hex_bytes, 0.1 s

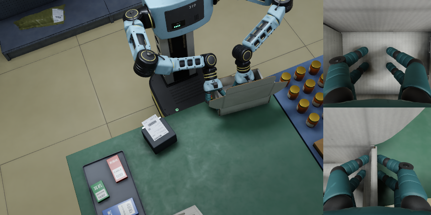R 82 1544 875, 17 63 -75, -97 -1 -23, 10, tips 19 -21 128, 19 5 129, -19 5 128, -19 -31 132. L 222 1562 946, 10 90 -41, -97 1 -22, 34, tips 18 25 131, 19 -25 131, -19 -26 131, -19 28 131. Base. Camera 2368, -10 86 50, 99 12 0

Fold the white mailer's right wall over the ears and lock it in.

800800800800800800FFF800800800800800800800800800800800800800800800800800800B07800800800800800800800800800800800800800800800
